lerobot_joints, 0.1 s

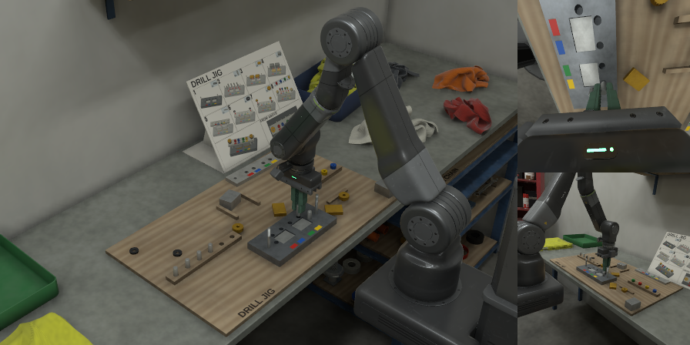R joints -3 41 104 0 35 -87, 473 -40 69, 0 0 -100, 100 1 0, 10. Torso joints 481. Base. Camera -458 1136 1163, 56 -62 -55, -74 -68 0
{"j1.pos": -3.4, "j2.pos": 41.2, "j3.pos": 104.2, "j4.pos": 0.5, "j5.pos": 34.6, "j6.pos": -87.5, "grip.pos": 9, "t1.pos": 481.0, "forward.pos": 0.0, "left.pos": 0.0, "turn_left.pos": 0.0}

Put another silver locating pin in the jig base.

{"j1.pos": -3.4, "j2.pos": 41.6, "j3.pos": 104.3, "j4.pos": 0.5, "j5.pos": 34.2, "j6.pos": -87.5, "grip.pos": 0, "t1.pos": 481.0, "forward.pos": 0.0, "left.pos": 0.1, "turn_left.pos": 0.0}
